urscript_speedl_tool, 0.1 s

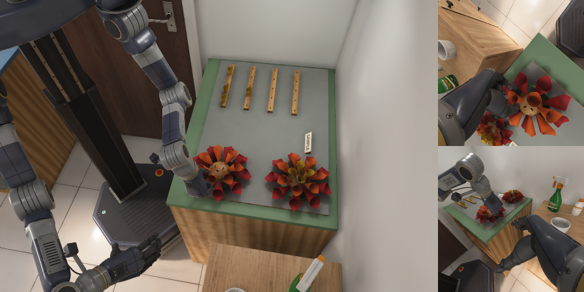R -275 892 289, -4 72 70, 98 -10 16, 96, tips 15 -12 123, 21 106 124, 4 106 125, -13 107 122, -28 104 102. L -88 966 522, 44 68 58, 9 -68 73, 23, tips 15 -21 125, 15 -73 125, 6 -44 74, -10 -40 65, -21 -39 59. Base. Camera 1066, -4 83 56, 100 5 0

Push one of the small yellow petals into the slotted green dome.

speedl(in_tool([0.000, 0.000, 0.000, 0.00, 0.00, 0.00]), a=5) # right
rq_move(0) # right
set_thumb([0.000, 0.000, 0.000]) # right
set_index([0.000, 0.000, 0.000]) # right
set_middle([0.000, 0.000, 0.000]) # right
set_ring([0.000, 0.000, 0.000]) # right
set_little([0.000, 0.000, 0.000]) # right
speedl(in_tool([0.015, 0.079, -0.042, 0.08, -0.06, -0.09]), a=5) # left
rq_move(196) # left
set_thumb([0.000, 0.000, 0.000]) # left
set_index([0.000, 0.000, 0.000]) # left
set_middle([0.000, 0.000, 0.000]) # left
set_ring([0.000, 0.000, 0.000]) # left
set_little([0.000, 0.000, 0.000]) # left
set_base([0.000, 0.000, 0.00])
